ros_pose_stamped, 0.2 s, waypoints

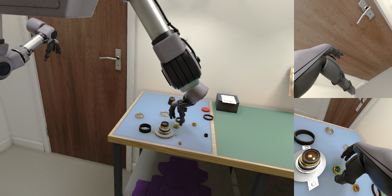R 311 -417 44, 0 0 -100, 77 64 0, 58, tips 15 10 124, 24 83 125, 5 84 126, -11 40 66, -27 38 59. L 419 353 271, 17 30 -94, -98 -2 -18, 96, tips 15 12 123, 26 -105 124, 5 -106 125, -16 -106 122, -40 -102 103. Base. Camera -592 -474 544, 89 21 -40, 25 -97 5
right_pose: {position: {x: 0.3110, y: -0.4174, z: 0.0437}, orientation: {x: 0.422, y: 0.907, z: -0.001, w: 0.003}}
right_gripper: {position: 0.0582}
right_thumb: {thumb_x: 0.0148, thumb_y: 0.0101, thumb_z: 0.1244}
right_index: {index_x: 0.0238, index_y: 0.0831, index_z: 0.1255}
right_middle: {middle_x: 0.0050, middle_y: 0.0837, middle_z: 0.1256}
right_ring: {ring_x: -0.0113, ring_y: 0.0400, ring_z: 0.0661}
right_little: {little_x: -0.0270, little_y: 0.0376, little_z: 0.0592}
left_pose: {position: {x: 0.4191, y: 0.3533, z: 0.2707}, orientation: {x: -0.712, y: 0.680, z: 0.043, w: 0.168}}
left_gripper: {position: 0.0960}
left_thumb: {thumb_x: 0.0150, thumb_y: 0.0120, thumb_z: 0.1231}
left_index: {index_x: 0.0259, index_y: -0.1054, index_z: 0.1244}
left_middle: {middle_x: 0.0050, middle_y: -0.1062, middle_z: 0.1253}
left_ring: {ring_x: -0.0161, ring_y: -0.1063, ring_z: 0.1217}
left_little: {little_x: -0.0397, little_y: -0.1020, little_z: 0.1032}
base: {forward: 0.0000, left: 0.0000, turn_left: 0.000}

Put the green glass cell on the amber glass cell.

right_pose: {position: {x: 0.3103, y: -0.4171, z: 0.0434}, orientation: {x: 0.423, y: 0.906, z: -0.001, w: 0.003}}
right_gripper: {position: 0.0585}
right_thumb: {thumb_x: 0.0148, thumb_y: 0.0103, thumb_z: 0.1244}
right_index: {index_x: 0.0236, index_y: 0.0833, index_z: 0.1255}
right_middle: {middle_x: 0.0050, middle_y: 0.0839, middle_z: 0.1256}
right_ring: {ring_x: -0.0115, ring_y: 0.0400, ring_z: 0.0656}
right_little: {little_x: -0.0274, little_y: 0.0379, little_z: 0.0595}
left_pose: {position: {x: 0.4185, y: 0.3532, z: 0.2704}, orientation: {x: -0.712, y: 0.680, z: 0.043, w: 0.168}}
base: {forward: -0.0001, left: -0.0006, turn_left: 0.000}
